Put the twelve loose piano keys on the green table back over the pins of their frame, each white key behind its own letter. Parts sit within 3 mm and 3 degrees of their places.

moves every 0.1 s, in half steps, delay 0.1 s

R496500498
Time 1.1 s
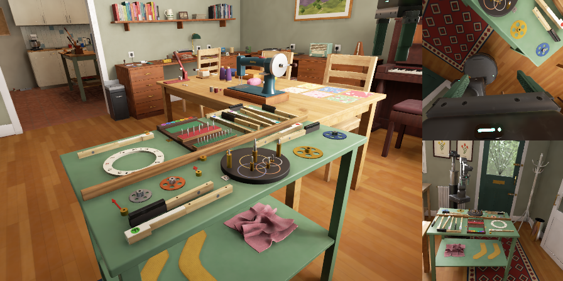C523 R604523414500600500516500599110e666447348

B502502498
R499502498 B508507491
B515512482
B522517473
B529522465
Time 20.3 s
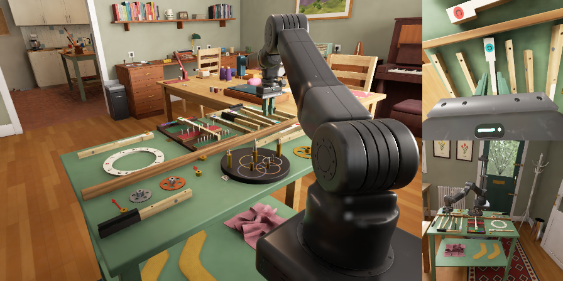C523 R562596537500600500413500451020e553510449

R499536498
R501524497
R501510497
hold
R498500497
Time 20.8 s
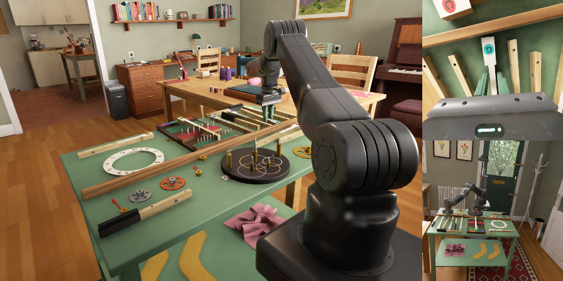C523 R562603537500600500413500451020e553513451

R499500498500500500480
R499500498
hold
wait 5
R501482497
R501460497
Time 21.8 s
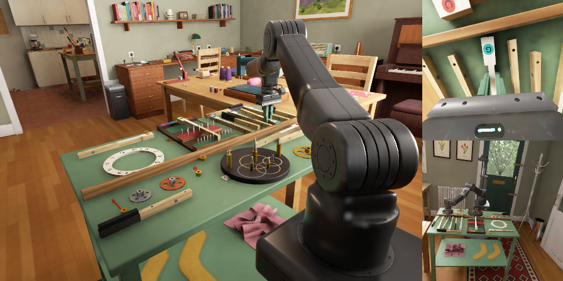C523 R562603537500600500413500451011e553513451

R499432498
R495418496500496500500
R481428492502482499500
R466450490500466500500
R445474486500448500500
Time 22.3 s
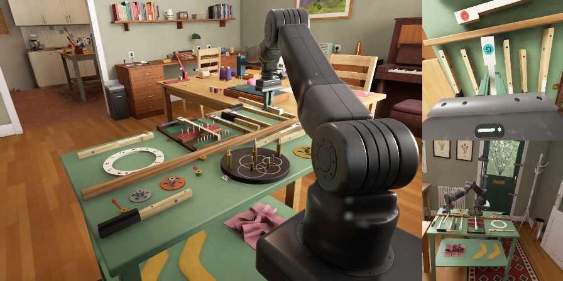C523 R560586537500600500416500446011e552505447

R430494481500430500500
R419500478500420500500
R415500479500416500500
R415500479500414500500
R415500479501414502500
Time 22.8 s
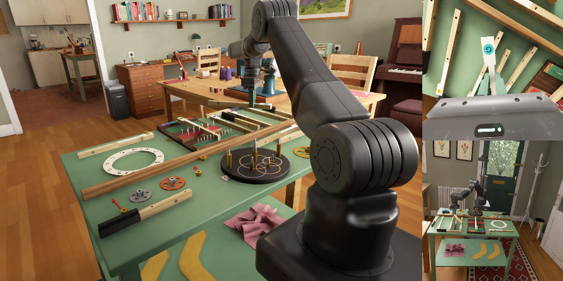C523 R541583532500600500468500405011e542501443

R415500479501414502500
R414500477500414500500
R414500477500414500500
R415500479500414500500
R415500479500414500500
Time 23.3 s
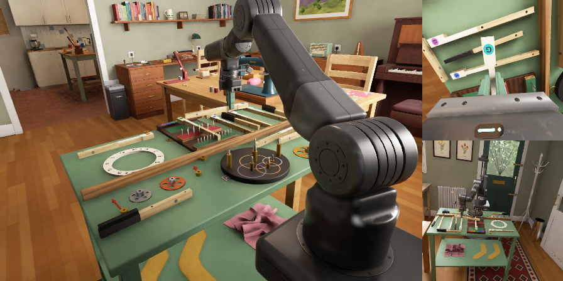C523 R517583527500600500549500413011e530499439

R415500479498414501500
R415500479498414501500
R415500479501414502500
R415500479501414502500
R417500478500414500500
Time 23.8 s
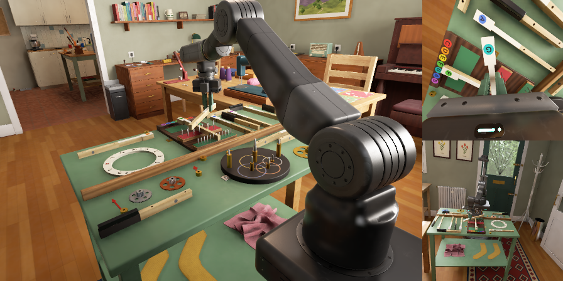C523 R493583521500600500598500478011e518501435

R419502478500416500500
R425502480500424500500
R441506484500440500500
R458512488500456500500
R478516494498476501500
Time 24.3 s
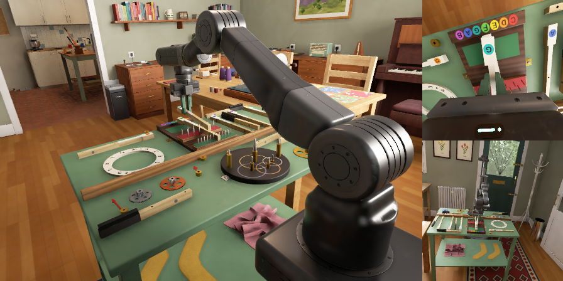C523 R472584516500600500587500550011e507507432

R492518495498492501500
R501514497500498500500
R501508497
hold
hold
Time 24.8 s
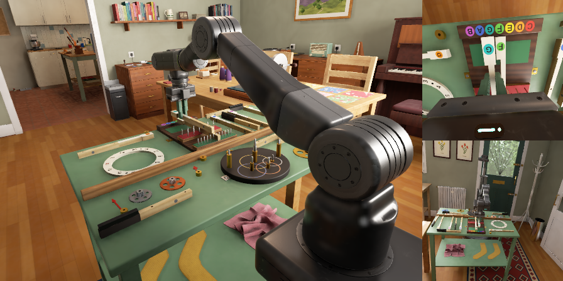C523 R469588516500600500580500559011e506510433

hold
R502502499
R502508499
R502514499
R501518497
R501522497
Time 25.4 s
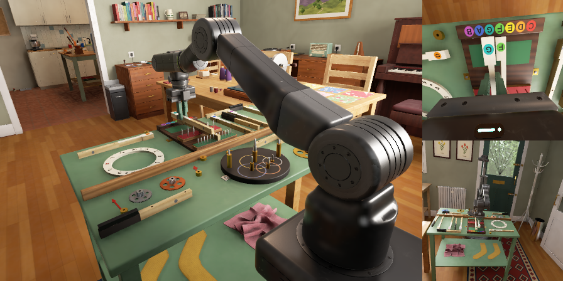C523 R469589516500600500581500559011e505510433

R501526497
R501524497
R502520499
R502514499500502500500
R503510498
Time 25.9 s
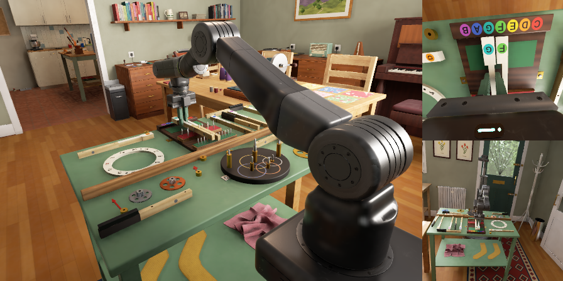C523 R469595516500600500580500559011e505513434

hold
hold
hold
R500500500500500500510
R499500498500500500506
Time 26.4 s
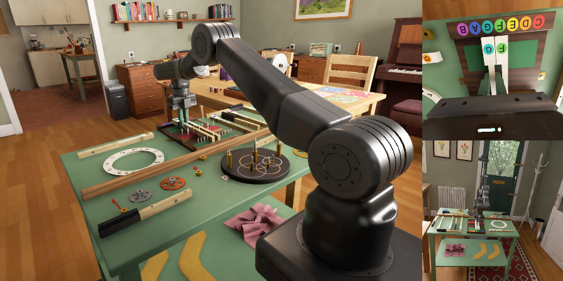C523 R469597516500600500581500559011e505513434

hold
hold
hold
hold
R502502499
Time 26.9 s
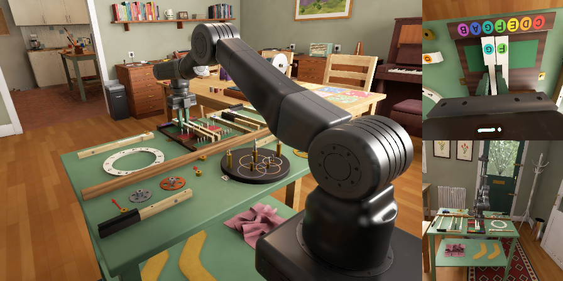C523 R469597516500600500581500559017e505513434

hold
hold
hold
R501486497
R505470497
R520460498
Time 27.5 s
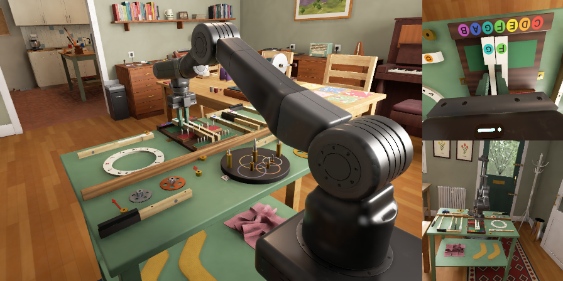C523 R469595516500600500581500559017e505513434

R537462499500500500503
R563476500
R588492499
R607500499
R618500499
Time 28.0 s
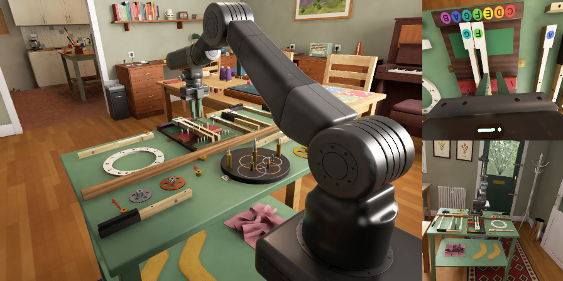C523 R486588516500600500581500559020e513502433

R624500501
R621500500
R612502500
R599504499
R575510497
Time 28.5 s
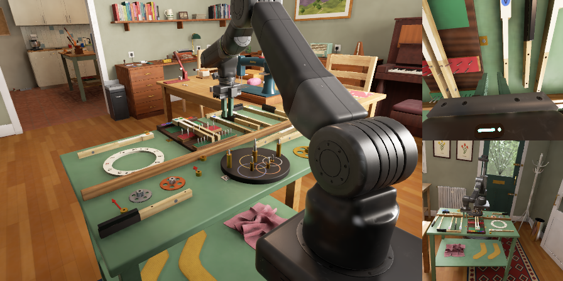C523 R518588517500600500581500559020e530492434

R550514498
R525518499
R506518499
R501514497
R501508497
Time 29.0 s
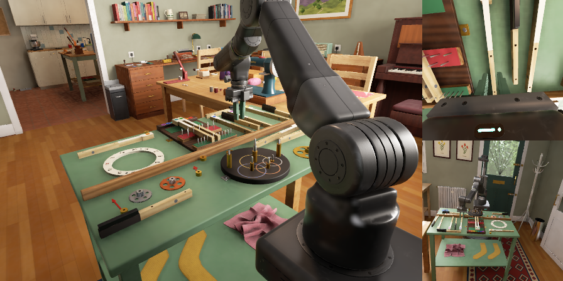C523 R528592517500600500581500559020e535492435

R501504497
hold
R499500498
hold
R499502498
R499510498
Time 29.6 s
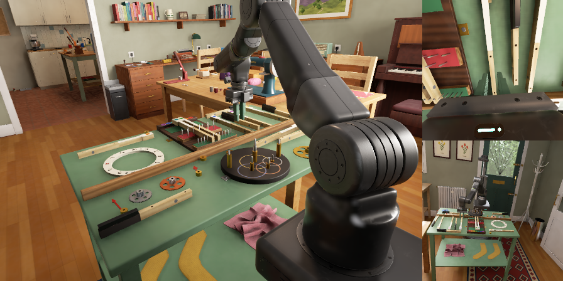C523 R528593517500600500581500559020e535492435

R498520497
R498532497
R499542498
R501538497
R501526497
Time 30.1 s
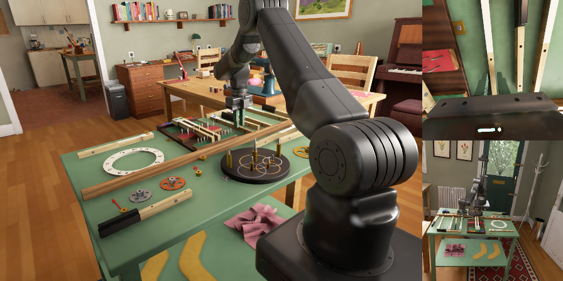C523 R528601517500600500581500559020e535495438

R501512497
hold
hold
R499500498500498500480
hold
hold
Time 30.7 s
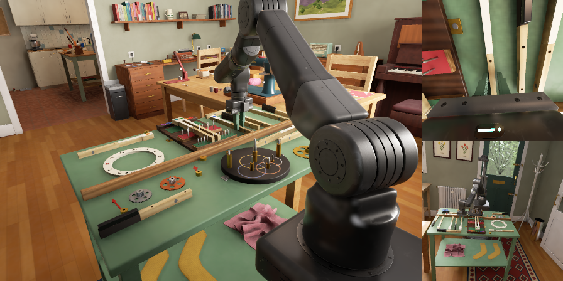C523 R528603517500600500581500559020e534497439

hold
hold
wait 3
R501484497
R500464496
R494438494
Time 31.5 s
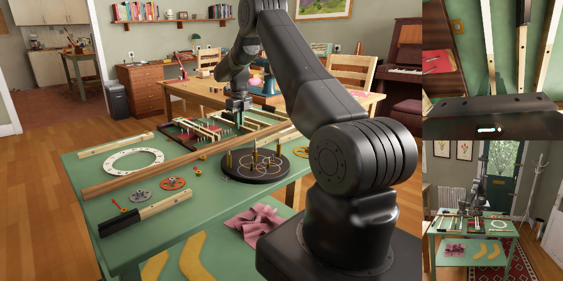C523 R528601517500600500580500559011e534496438

R485422490
R465426477
R442444462
R418470449
R403492439
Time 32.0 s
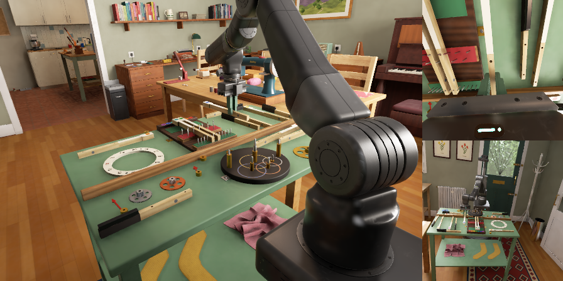C523 R518584511500600500580500559011e532486430

R395500434
R394500435
R400502438
R411504444
R432508457
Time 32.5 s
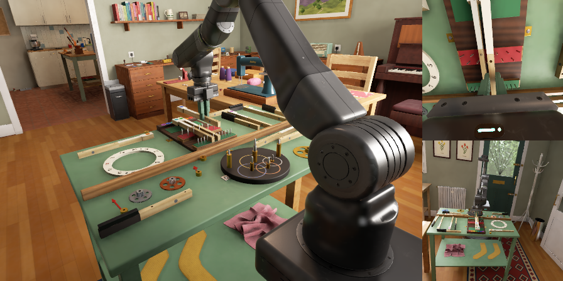C523 R490584494501600500580500559011e519481419

R455512468
R478516483
R492516495
R500514500
R502508499
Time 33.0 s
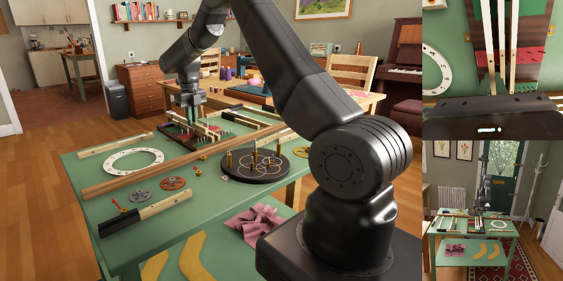C523 R481587488500600500580500559011e514482416

hold
hold
hold
R502504499
R502508499
R501514497
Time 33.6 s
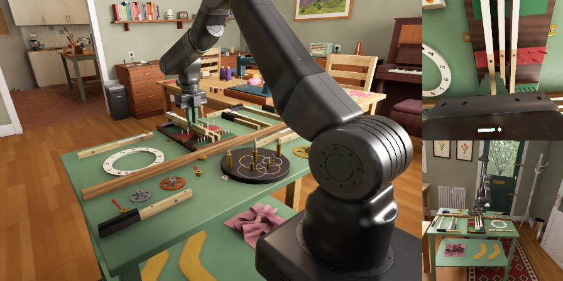C523 R481588488500600500580500559011e513482416

R501520497
R499524498
R499524498
R501522497
R501522497500500500500
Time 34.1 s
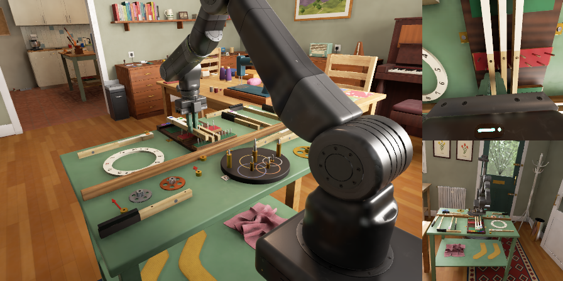C523 R481594488500600500581500559011e512485418

R502516499
R500510500500502500500
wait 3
R501500497500500500510
R501500497500500500506
hold
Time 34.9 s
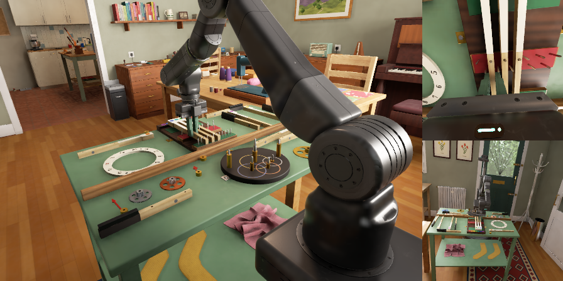C523 R481597488501600499581500559011e511486419

hold
hold
hold
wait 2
R502486499
R503470501
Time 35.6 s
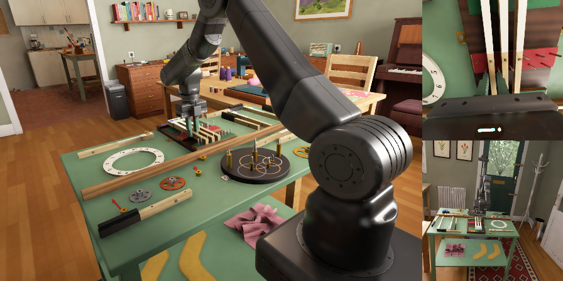C523 R481597488501600499581500558017e511486419

R509462504
R520464509
R538476524
R558492538500500500503
R580502552
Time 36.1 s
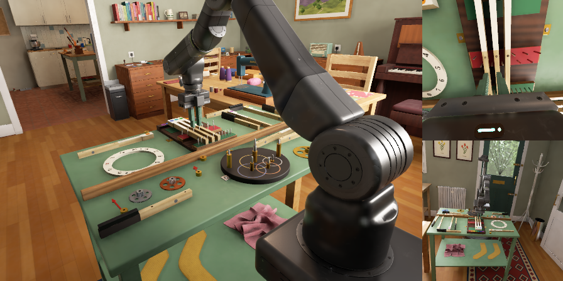C523 R485588491500600500581500558017e515483418

R595502562
R603500567
R603500567
R601500568
R600500566
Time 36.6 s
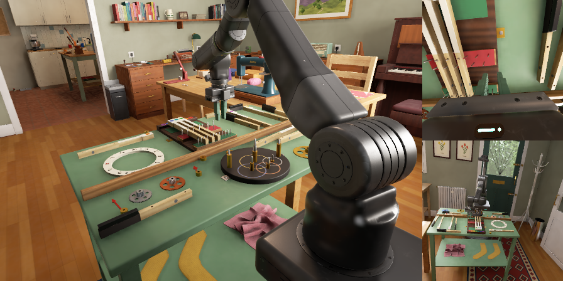C523 R511588509500600499581500559020e527487429

R602502565
R602502565503500501500
R594502560
R583502553
R561508540
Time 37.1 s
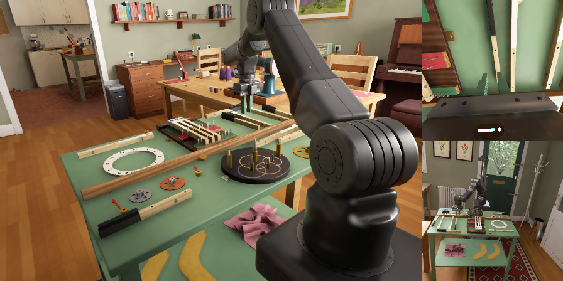C523 R539588528500600500581501559020e541498441

R541514526
R519518512
R507518503
R499514498
R499508498
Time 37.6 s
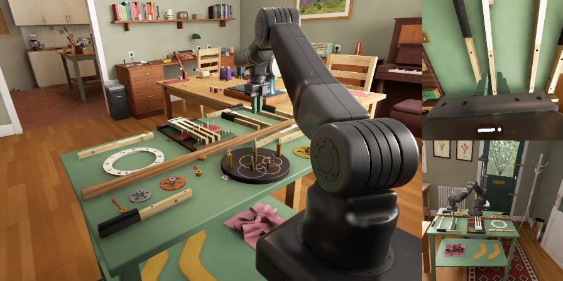C523 R549592535500600500581500559020e546506446

R500504496
hold
hold
R499500498
hold
